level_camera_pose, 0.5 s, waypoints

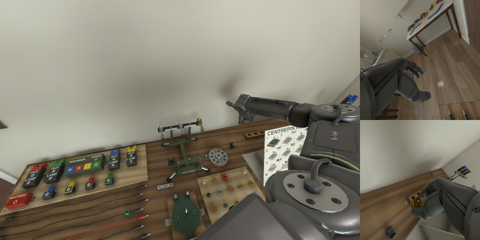R 360 537 559, 0 100 0, 81 0 59, 13, tips 12 20 104, 12 55 105, 6 37 53, -9 35 47, -18 35 43. L -801 431 -71, 0 100 -1, 82 0 57, 44, tips 12 -11 105, 20 -67 105, 6 -68 105, -8 -34 55, -18 -33 50. Base. Head -30 43. Camera 1541, 0 68 73, 100 0 0
R590634390500600500581500559013t500500500i500500500m500500500r500500500l500500500 L300608232500600499582500557044t500500500i500500500m500500500r500500500l500500500 B500500500 E500500

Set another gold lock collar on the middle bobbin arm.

R567617388500600500529500596000t501514497i502486496
